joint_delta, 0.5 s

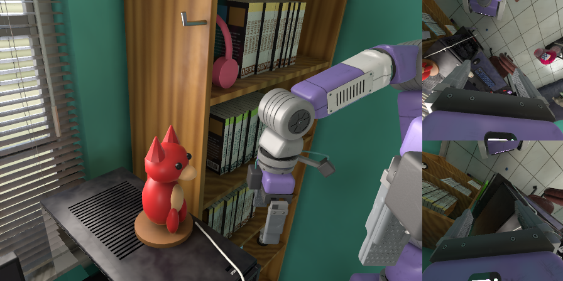R joints -5 7 8 110 -22 70 22, 377 -173 1186, 0 0 -100, 0 100 0, 94. L joints -33 13 -12 60 -17 114 15, 377 173 1412, 0 0 -100, 0 100 0, 94. Torso joints 301. Camera 537 298 1600, -8 -88 -46, -100 5 7

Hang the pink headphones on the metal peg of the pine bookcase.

R495429497501437491555492
